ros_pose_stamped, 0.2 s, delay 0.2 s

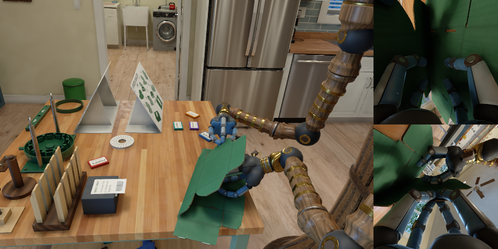R 508 -226 121, 9 99 -9, 8 8 99, 4, tips 0 -12 178, 12 -1 178, 0 12 178, -12 1 178. L 521 -77 43, 83 -17 -54, -51 -61 -61, 69, tips 0 44 178, 44 0 179, 0 -45 179, -44 0 179. Base. Camera 663 789 748, 0 -88 -48, -100 -3 5
right_pose: {position: {x: 0.5079, y: -0.2258, z: 0.1215}, orientation: {x: 0.061, y: 0.736, z: 0.674, w: 0.004}}
right_gripper: {position: 0.0037}
right_thumb: {thumb_x: 0.0000, thumb_y: -0.0116, thumb_z: 0.1784}
right_index: {index_x: 0.0121, index_y: -0.0008, index_z: 0.1785}
right_middle: {middle_x: 0.0003, middle_y: 0.0117, middle_z: 0.1783}
right_ring: {ring_x: -0.0115, ring_y: 0.0011, ring_z: 0.1780}
left_pose: {position: {x: 0.5215, y: -0.0767, z: 0.0434}, orientation: {x: -0.769, y: 0.420, z: -0.461, w: 0.142}}
left_gripper: {position: 0.0688}
left_thumb: {thumb_x: 0.0000, thumb_y: 0.0438, thumb_z: 0.1783}
left_index: {index_x: 0.0442, index_y: 0.0000, index_z: 0.1787}
left_middle: {middle_x: 0.0000, middle_y: -0.0446, middle_z: 0.1787}
left_ring: {ring_x: -0.0439, ring_y: -0.0002, ring_z: 0.1790}
base: {forward: 0.0000, left: 0.0000, turn_left: 0.000}

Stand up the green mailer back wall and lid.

right_pose: {position: {x: 0.5429, y: -0.2341, z: 0.1414}, orientation: {x: 0.169, y: 0.696, z: 0.695, w: -0.064}}
right_gripper: {position: 0.0087}
right_thumb: {thumb_x: 0.0000, thumb_y: -0.0149, thumb_z: 0.1779}
right_index: {index_x: 0.0151, index_y: -0.0007, index_z: 0.1782}
right_middle: {middle_x: 0.0008, middle_y: 0.0144, middle_z: 0.1780}
right_ring: {ring_x: -0.0142, ring_y: 0.0007, ring_z: 0.1773}
left_pose: {position: {x: 0.5213, y: -0.0761, z: 0.0331}, orientation: {x: -0.771, y: 0.415, z: -0.463, w: 0.139}}
left_gripper: {position: 0.0812}
left_thumb: {thumb_x: 0.0000, thumb_y: 0.0560, thumb_z: 0.1817}
left_index: {index_x: 0.0449, index_y: 0.0000, index_z: 0.1792}
left_middle: {middle_x: 0.0000, middle_y: -0.0452, middle_z: 0.1795}
left_ring: {ring_x: -0.0728, ring_y: 0.0119, ring_z: 0.1818}
base: {forward: 0.0002, left: -0.0001, turn_left: 0.000}
